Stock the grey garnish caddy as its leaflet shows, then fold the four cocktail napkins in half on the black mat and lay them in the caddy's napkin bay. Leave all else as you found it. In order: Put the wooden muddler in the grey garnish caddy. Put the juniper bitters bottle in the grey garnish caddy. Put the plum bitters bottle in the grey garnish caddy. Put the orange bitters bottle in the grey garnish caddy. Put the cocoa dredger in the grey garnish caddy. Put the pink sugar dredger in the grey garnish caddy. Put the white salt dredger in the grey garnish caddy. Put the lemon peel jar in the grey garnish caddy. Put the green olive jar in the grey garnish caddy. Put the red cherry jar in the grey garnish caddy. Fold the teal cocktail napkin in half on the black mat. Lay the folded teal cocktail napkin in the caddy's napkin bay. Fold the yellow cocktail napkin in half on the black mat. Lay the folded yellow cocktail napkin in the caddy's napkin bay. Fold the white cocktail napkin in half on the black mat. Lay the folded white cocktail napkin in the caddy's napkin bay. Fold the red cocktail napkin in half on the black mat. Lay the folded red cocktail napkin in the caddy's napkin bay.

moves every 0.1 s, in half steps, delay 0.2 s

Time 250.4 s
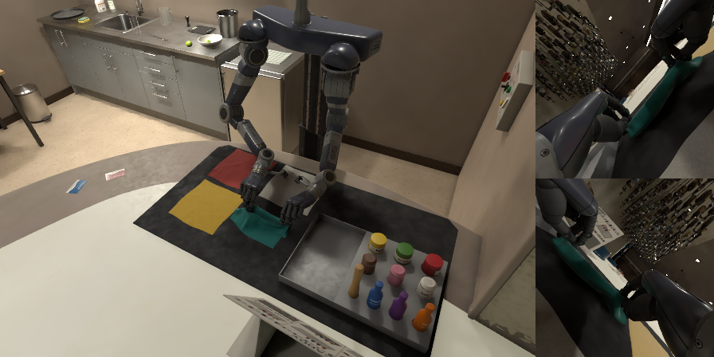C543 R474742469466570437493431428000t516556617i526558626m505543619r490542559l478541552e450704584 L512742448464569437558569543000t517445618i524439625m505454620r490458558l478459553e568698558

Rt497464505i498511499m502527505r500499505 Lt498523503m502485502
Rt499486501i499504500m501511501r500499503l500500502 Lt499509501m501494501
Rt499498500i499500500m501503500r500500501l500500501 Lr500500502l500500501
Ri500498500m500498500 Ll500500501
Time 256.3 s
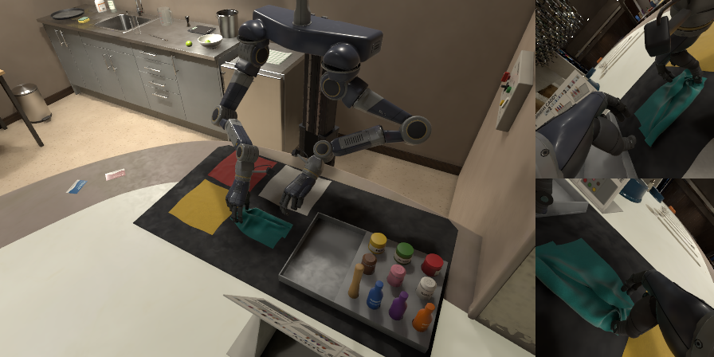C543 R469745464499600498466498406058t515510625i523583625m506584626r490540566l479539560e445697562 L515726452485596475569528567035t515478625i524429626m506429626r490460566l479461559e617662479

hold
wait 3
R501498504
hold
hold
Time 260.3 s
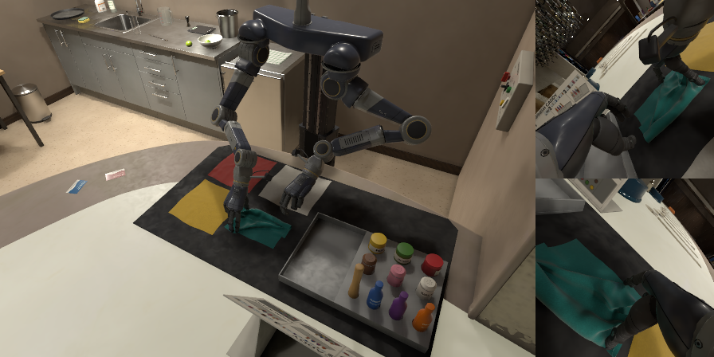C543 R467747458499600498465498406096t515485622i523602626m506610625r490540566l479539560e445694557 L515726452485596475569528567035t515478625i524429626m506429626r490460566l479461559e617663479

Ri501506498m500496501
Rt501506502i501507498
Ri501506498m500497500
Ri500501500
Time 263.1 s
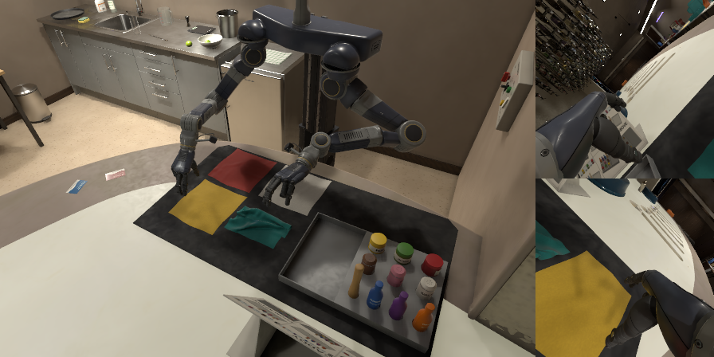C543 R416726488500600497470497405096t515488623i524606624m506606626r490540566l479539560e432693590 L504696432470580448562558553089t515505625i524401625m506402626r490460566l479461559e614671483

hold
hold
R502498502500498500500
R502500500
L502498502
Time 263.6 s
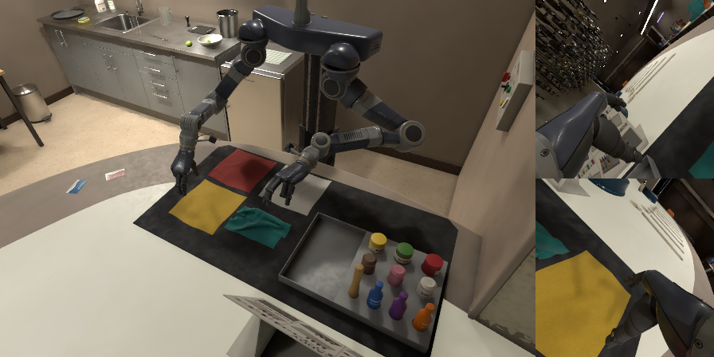C543 R416726488499600498470498405096t515488623i524606624m506606626r490540566l479539560e432693590 L504696432470580448561558553089t515505625i524401625m506402626r490460566l479461559e614671483

hold
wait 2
L501500504
L503502505502498500500
L506504503504498503500
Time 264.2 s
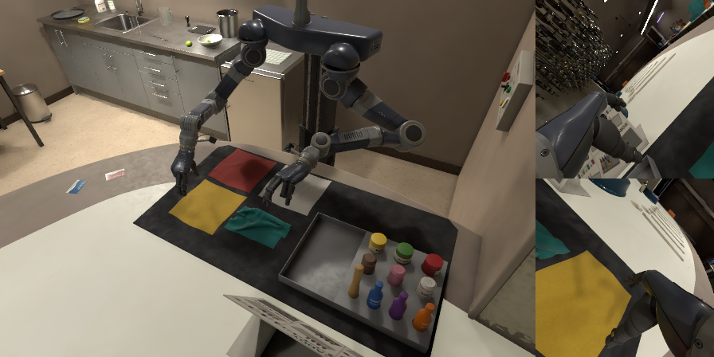C543 R416726488499600498471498404096t515488623i524606624m506606626r490540566l479539560e432693590 L504696432470580448561558553089t515505625i524401625m506402626r490460566l479461559e614671483

L509510504503498505500
L511514506505496505500
L515518507509494506500e505508517
L517522509511492508500e506508522
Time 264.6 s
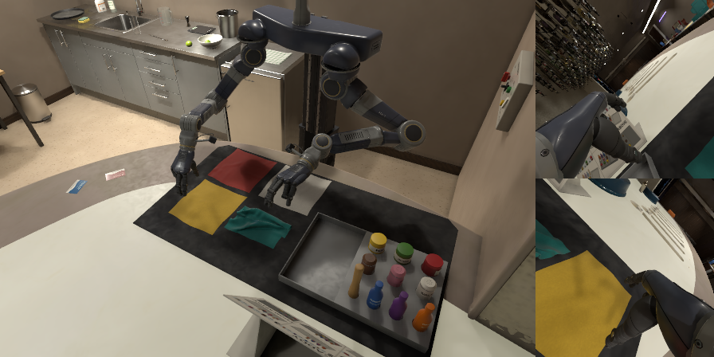C543 R416726488500600498471498404096t515488623i524606624m506606626r490540566l479539560e432693590 L505698433469580449559558556089t515505625i524401625m506402626r490460566l479461559e615672485

L516526511510492510500e507512530
L518528514512492512500e507514538
L519530518514490513500e506516542
L516532521515490515500e504518545
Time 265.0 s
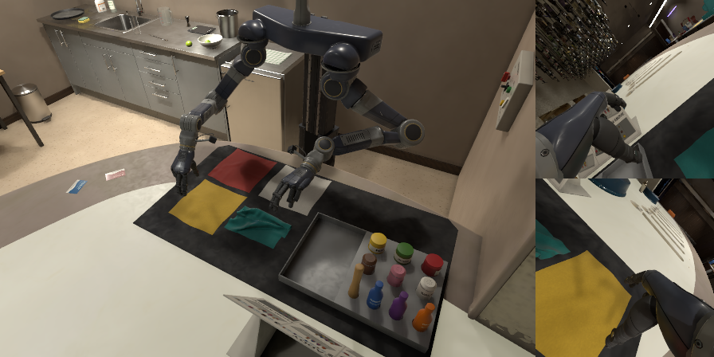C543 R416726488500600498471498404096t515488623i524606624m506606626r490540566l479539560e432693590 L508703435467582454552557564089t515505625i524401625m506402626r490460566l479461559e617674491

L514532523517490517500
L512532525519488520500
L507532530520488522500
L502530533520488524500e491522559
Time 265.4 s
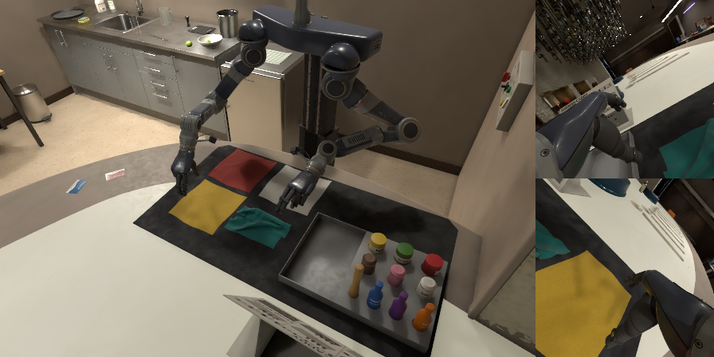C543 R416726488499600498471498404096t515488623i524606624m506606626r490540566l479539560e432693590 L512711440458583462537554576089t515505625i524401625m506402626r490460566l479461559e617680505

L496524534519488528500e487522559
L489520535519490530500e480524561
L483516535520490532500
L475508536520490534500
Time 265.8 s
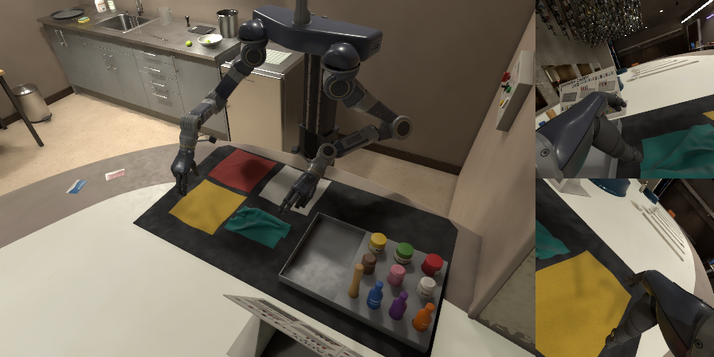C543 R416726488499600498471498404096t515488623i524606624m506606626r490540566l479539560e432693590 L511716446447579469522549585089t515505625i524401625m506402626r490460566l479461559e616684516

L467500533520492536500
L460492529517492538500
L454484526515494539500
L450474519515496541500
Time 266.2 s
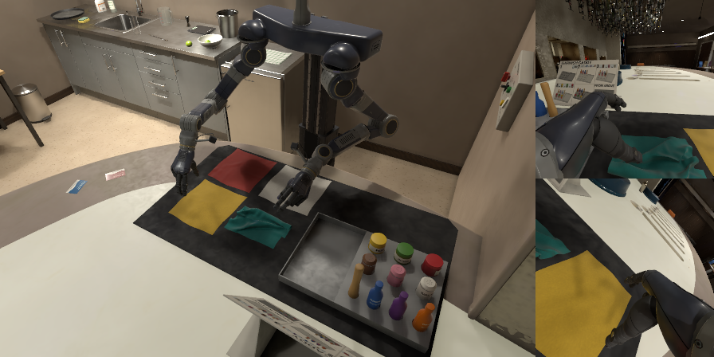C543 R416726488500600498471498404096t515488623i524606624m506606626r490540566l479539560e432693590 L502717454427564475501537593089t515505625i524401625m506402626r490460566l479461559e606691534

L446466514513498541500
L446456508511498541500
L447448502509500540500
L447442498505502540500
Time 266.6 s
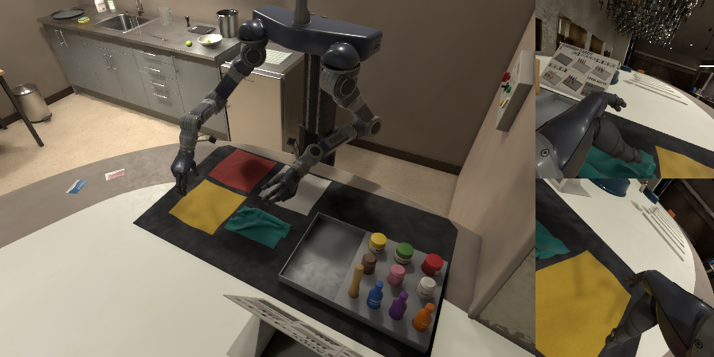C543 R416726488500600498471498404096t515488623i524606624m506606626r490540566l479539560e432693590 L491710457413544478490528595089t515505625i524401625m506402626r490460566l479461559e596696541

L450438493503504539500
L453434489499508536500
L456434486498510532500
L463434483497510528500e448524474
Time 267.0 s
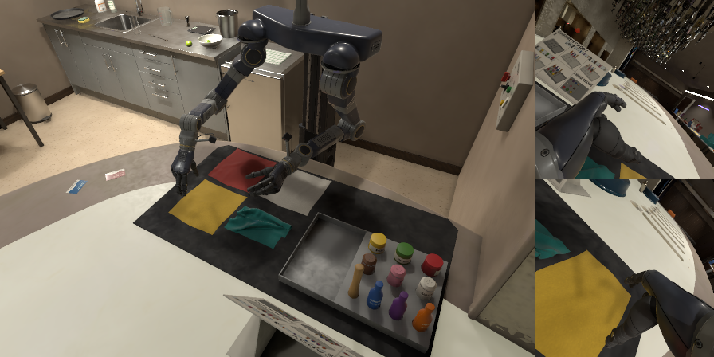C543 R416726488499600498471498404096t515488623i524606624m506606626r490540566l479539560e432693590 L477694455403514482485520597089t515505625i524401625m506402626r490460566l479461559e577703545

L467438482498510524500e450520472
L473442479496512520500e453518469
L477446479495514517500e460516464
L481456480496514511500e467514459
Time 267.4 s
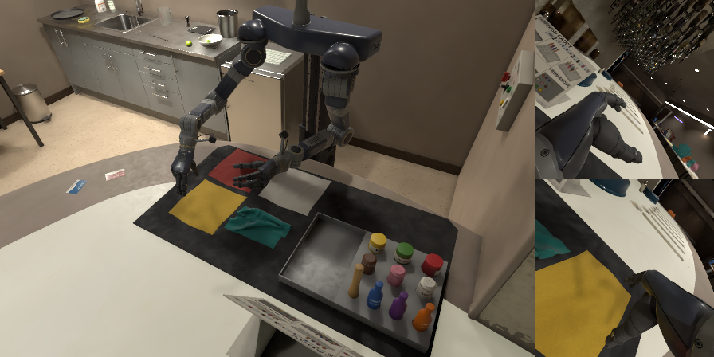C543 R416726488500600498471498404096t515488623i524606624m506606626r490540566l479539560e432693590 L470681452401497489488520597089t515505625i524401625m506402626r490460566l479461559e569706541

L486466479497512506500e476512457
L490476478498512502500e482510456
L492484480495514495500e488508453
L489496492487516481500
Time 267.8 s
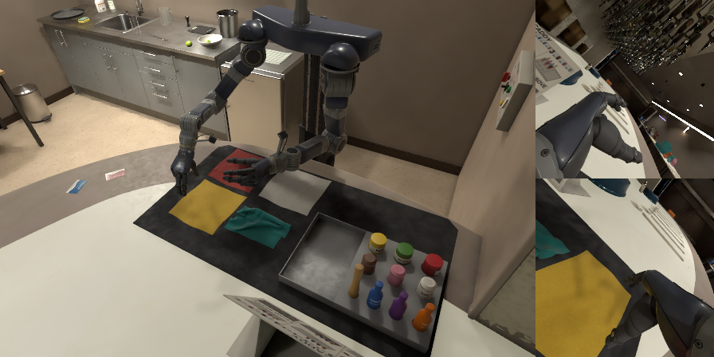C543 R416726488500600498471498404096t515488623i524606624m506606626r490540566l479539560e432693590 L465672448401490499497522597089t515505625i524401625m506402626r490460566l479461559e561709532

L488514508474522463500
L490532519465524447500
L503546519459520437500e520500449
L515556515457518435500e526498448
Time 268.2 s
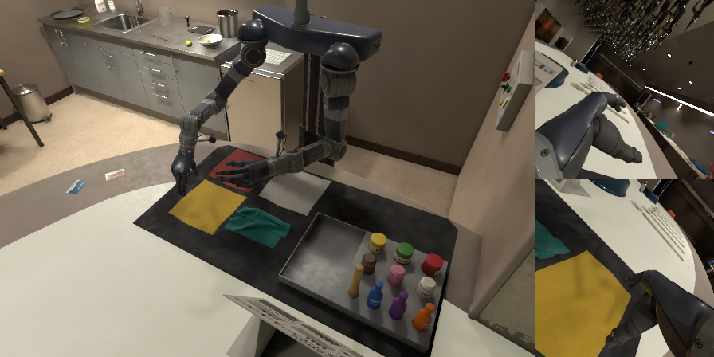C543 R416726488500600498471498404096t515488623i524606624m506606626r490540566l479539560e432693590 L462674447402511514517534593089t515505625i524401625m506402626r490460566l479461559e561711522

L532566504460512431500e529496453
L542566496466508435500e529494457
L556562486471504438500e528492460
L563558479476502443500e529490465
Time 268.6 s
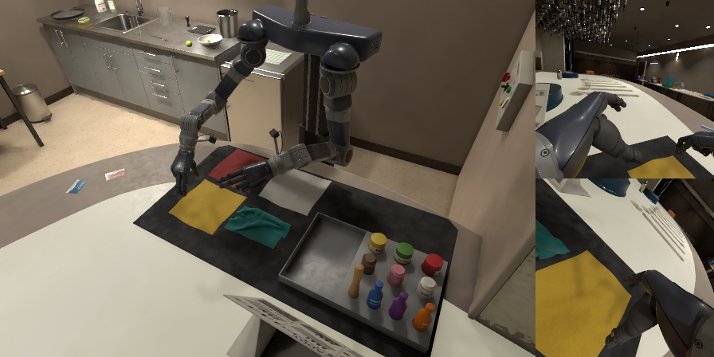C543 R416726488500600498471498404096t515488623i524606624m506606626r490540566l479539560e432693590 L468691449425565512549543575089t515505625i524401625m506401626r490460566l479461559e566710511

L568550476479498447500e529490467
L570542476481496450500e528490471
L570534476484496454500e525490474
R502498502 L567526480489494461500e522490478
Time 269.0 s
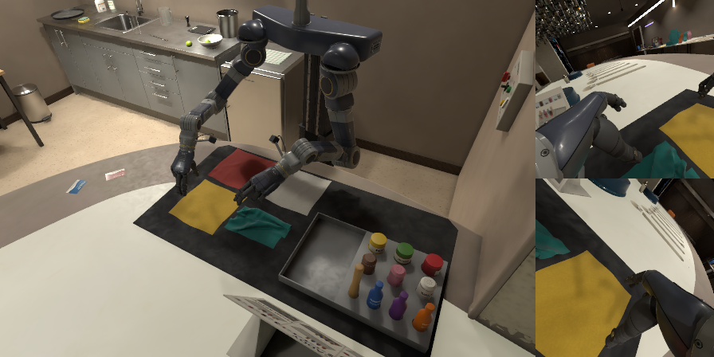C543 R416726488500600498471498404096t515488623i524606624m506606626r490540566l479539560e432693590 L482703444454589500563533570089t515505625i524401625m506401626r490460566l479461559e571709506

L560520483492494466500e520492479
L552514485491494472500e517492483
L543510490494494478500e515494486
L534508494495496483500
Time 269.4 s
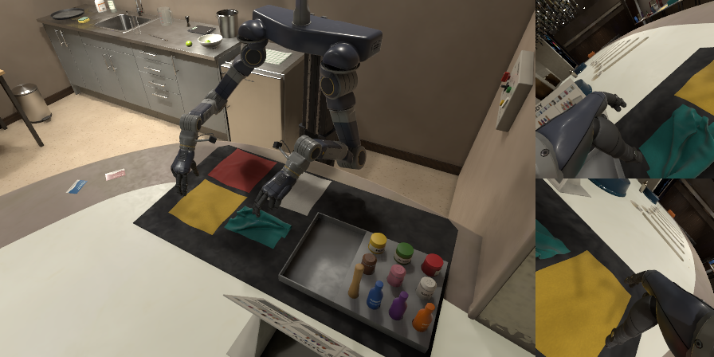C543 R416726488500600498471498404096t515488623i524606624m506606626r490540566l479539560e432693590 L498709438483598489568520571089t515505625i524401625m506401626r490460566l479461559e576707502

L523504498496498487500
L513502498
L504500501
hold
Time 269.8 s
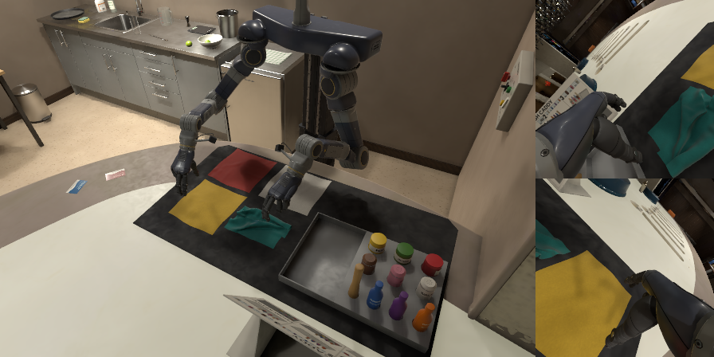C543 R416726488500600498471498404096t515488623i524606624m506606626r490540566l479539560e432693590 L503710437492599486568515572089t515505625i524401625m506401626r490460566l479461559e577707501

hold
R515500495502500500500 L501506504504500499500t500507498i500493499m500492499
R531502487502500498500 L501516506507498497500
R549506479503500496500 L502526509509498496500m500494500
R562508471505500495500e498498465 L502534511511498496500
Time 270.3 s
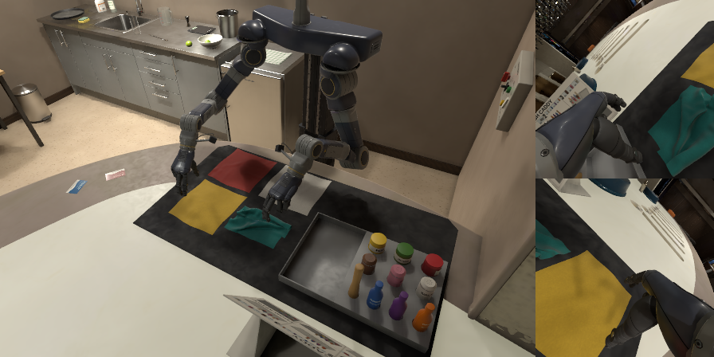C543 R417726488500600498471498404096t515488623i524606624m506606626r490540566l479539560e432693589 L503711437492599488568514572092t515506624i524399625m506399626r490460566l479461559e577706501

R574508465507502495500e498494455 L502540513515498495500
R578508462505502497500e503496450 L502546513518498493500
R582510463505500495500e508496447 L502546513516498493500
R582510463507500495500e509494443 L503546515515498495500
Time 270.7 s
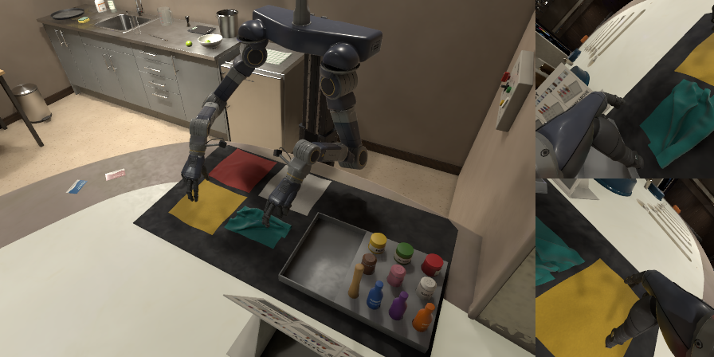C543 R432728480503600502470503405096t515488623i524606624m506606626r490540566l479539560e432693579 L504720439497600498567503574096t515512623i524394624m506393625r490460566l479461559e576707502

R580510462507500495500e511492439 L504542513515498495500
R578510462505500495500e513492441 L502536511515498495500
R571508467503500494500e514490448 L500530508511498496500
R560508473503500496500 L501526506507498497500
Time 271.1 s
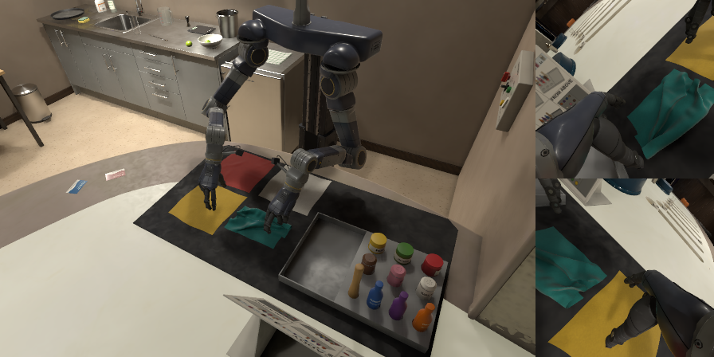C543 R447731473506600507470509405096t515488623i524606624m506606626r490540566l479539560e434692570 L504729442501600509566493575096t515512623i524394624m506393625r490460566l479461559e575707503

R544510482503500496500 L501522506502500498500
R530514489503500496500 L501520506
R522518494 L499520504
R515524497 L499522504
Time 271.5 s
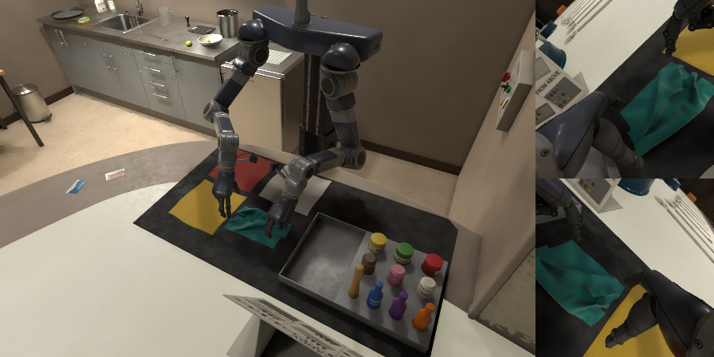C543 R462733466510599510470513405096t515488623i524606624m506606626r490540566l479539560e438690559 L504735443503599515565487575096t515512623i524394624m506393625r490460566l479461559e574708504

R508526500 L501522504e498502510
R504524501 L502518502
R502522502 L502514502
R500518502 L502512502
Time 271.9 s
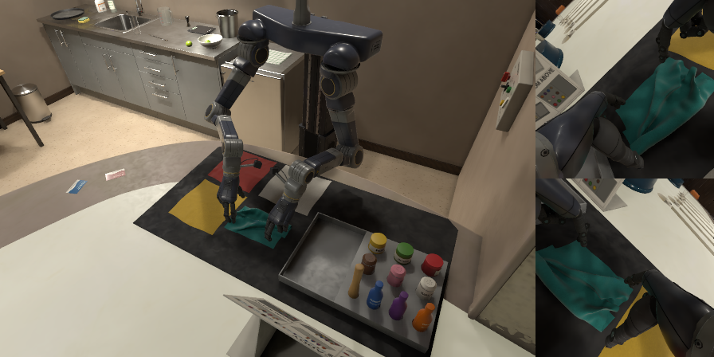C543 R464738465511599511471514405096t515488623i524606624m506606626r490540566l479539560e439691558 L504740443503599515565487575096t515512623i524394624m506393625r490460566l479461559e573708507

R500512502 L502510502
R500508502 L499506504
L499502504
hold
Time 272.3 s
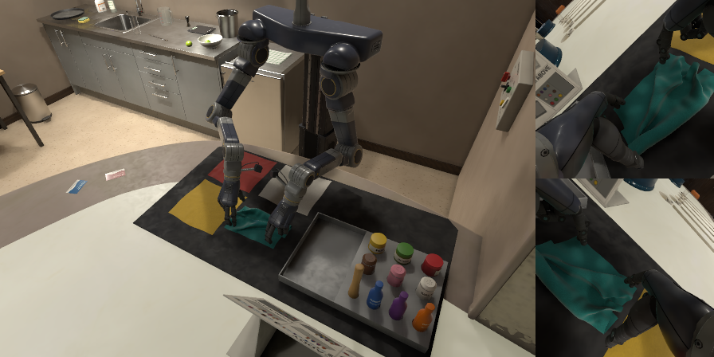C543 R464742464510599511471513405096t515488623i524606624m506606626r490540566l479539560e441692559 L504743443503599514565487575096t515512623i524394624m506393625r490460566l479461559e573709509

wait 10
R501500504 L502500502
R501502504 L502502502
R500504502
R500504502
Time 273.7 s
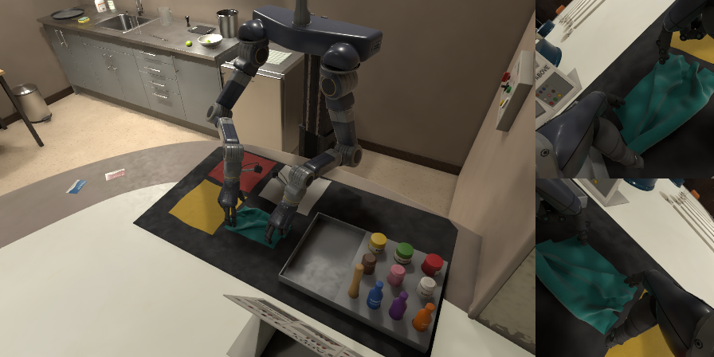C543 R464743464510599511471513405096t515488623i524606624m506606626r490540566l479539560e441692559 L504743443503599514565487575096t515512623i524394624m506393625r490460566l479461559e572709509

R502504502 L501500504
L501502504
R500502502
R500502502
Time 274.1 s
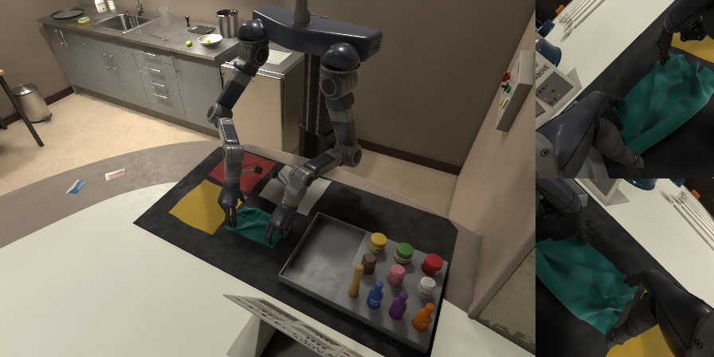C543 R464744464510599511471513405096t515488623i524606624m506606626r490540566l479539560e441693559 L504744443503599514565487575096t515512623i524394624m506393625r490460566l479461559e572709509

L500500502
R500502500 L500502500
R498502498m500501499 L499502496
R497502495 L499502494
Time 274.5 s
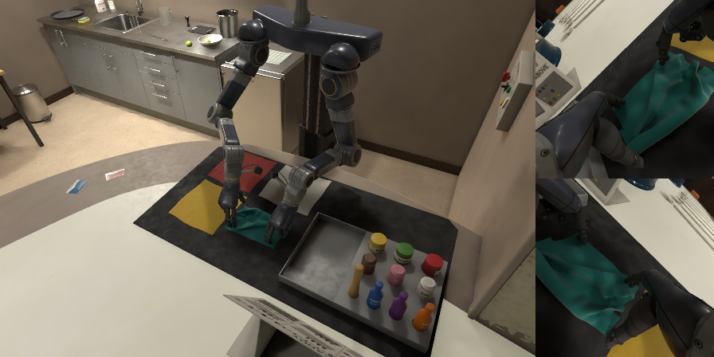C543 R464744464510599510471513405096t515488623i524606624m506606626r490540566l479539560e441693559 L504744443503599514565487575096t515512623i524394624m506394625r490460566l479461559e572709509

R494502491 L498502491
R492502488 L498502487
R492502486m499504500 L497502485
R493502484 L495502483m499496499
